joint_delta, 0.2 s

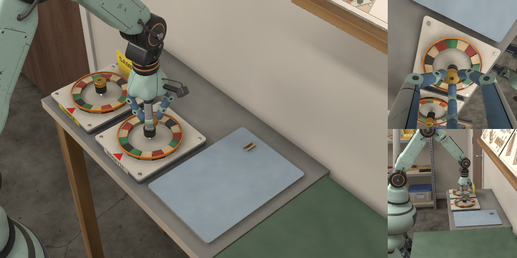R joints -12 23 112 -3 39 -161, 430 97 85, 0 0 -100, -100 8 0, 25, tips 0 -22 146, 17 10 145, -17 10 145. Torso joints 289. Base. Camera -82 -757 1002, 43 58 -69, 80 -60 -1

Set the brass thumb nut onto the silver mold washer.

R497499503505496491485t500509496i491493495m510493495 B500500500
